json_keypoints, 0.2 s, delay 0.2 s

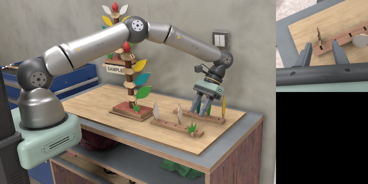R 491 -339 107, -55 20 -81, 34 94 0, 42. Base. Camera -467 -902 593, 70 63 -33, 65 -76 -8
{"arm": {"points": [556.9, -362.9, 204.0, 480.1, -368.4, 106.8, 501.0, -309.8, 106.9]}, "base": [0.0, 0.0, 0.000]}

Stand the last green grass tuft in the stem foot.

{"arm": {"points": [556.4, -365.7, 198.2, 480.9, -374.7, 100.3, 499.7, -315.4, 100.1]}, "base": [0.0, 0.1, 0.001]}
